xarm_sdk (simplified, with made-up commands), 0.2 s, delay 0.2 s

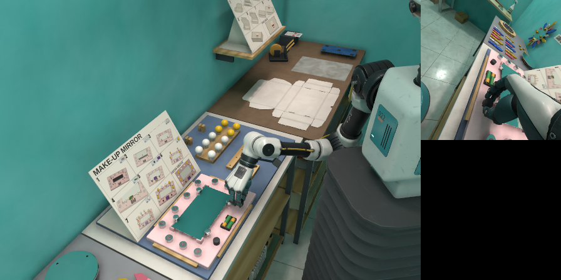R 378 -225 71, 0 0 -100, 73 68 0, 16, tips 15 30 124, 24 61 125, 6 61 125, -10 43 56, -22 42 51. Base. Camera 574 660 1024, -8 -80 -60, -99 13 -3
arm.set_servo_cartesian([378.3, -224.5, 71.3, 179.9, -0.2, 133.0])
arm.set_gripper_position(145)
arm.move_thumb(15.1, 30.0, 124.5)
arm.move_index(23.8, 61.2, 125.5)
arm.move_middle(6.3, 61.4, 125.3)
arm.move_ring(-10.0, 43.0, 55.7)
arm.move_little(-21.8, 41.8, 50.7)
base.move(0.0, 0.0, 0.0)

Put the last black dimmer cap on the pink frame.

arm.set_servo_cartesian([379.5, -225.4, 69.8, 179.9, -0.1, 133.0])
arm.set_gripper_position(16)
arm.move_thumb(16.2, 43.6, 120.7)
arm.move_index(22.6, 54.4, 123.5)
arm.move_middle(6.0, 55.5, 123.1)
arm.move_ring(-10.1, 43.3, 55.6)
arm.move_little(-21.4, 41.8, 50.6)
base.move(0.0, -0.1, 0.0)
